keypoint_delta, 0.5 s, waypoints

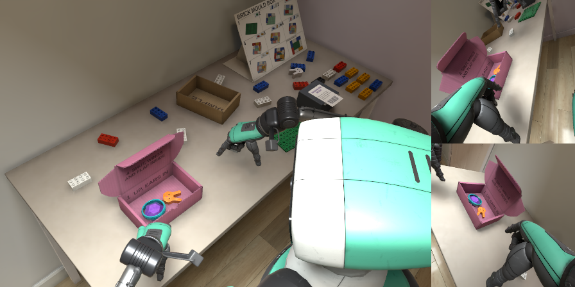R 108 790 693, 0 100 0, -96 0 28, 72, tips 15 -13 123, 15 106 124, 6 44 75, -10 40 66, -22 39 59. L -85 850 421, 1 100 2, -5 2 -100, 70, tips 15 12 123, 15 -103 125, 6 -44 74, -10 -40 66, -21 -39 59. Base. Camera 945, 4 73 69, 100 -5 0

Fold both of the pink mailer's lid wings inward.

R485501533479498462497498473t500505501i500494501m500500500r499500500l500500500 L457461515547497507521497497t500495501i500504501m501500500r500500500l500500500 B500500500
